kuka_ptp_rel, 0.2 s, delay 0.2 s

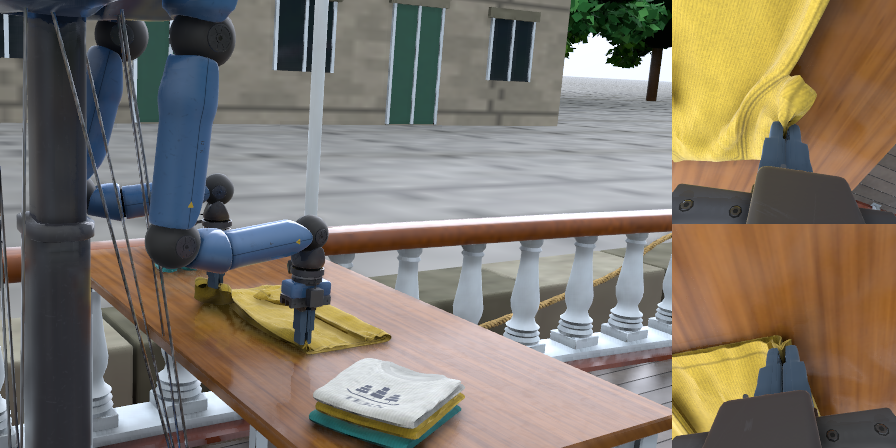R joints -8 -14 108 0 -95 99, 339 -177 36, -2 0 -100, -100 1 2, 6. L joints -18 -22 121 0 -99 -58, 288 148 75, 0 -1 -100, -97 -25 0, 4. Torso joints 771. Base. Camera -525 -1586 612, 54 82 -20, 84 -54 6

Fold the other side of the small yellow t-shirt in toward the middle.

R: PTP_REL {A1 0.13, A2 1.93, A3 -1.22, A4 0.00, A5 -2.03, A6 -0.13}
R: GRIP(7.1)
L: PTP_REL {A1 1.13, A2 3.16, A3 -0.86, A4 0.10, A5 -2.37, A6 -5.08}
L: GRIP(1.3)
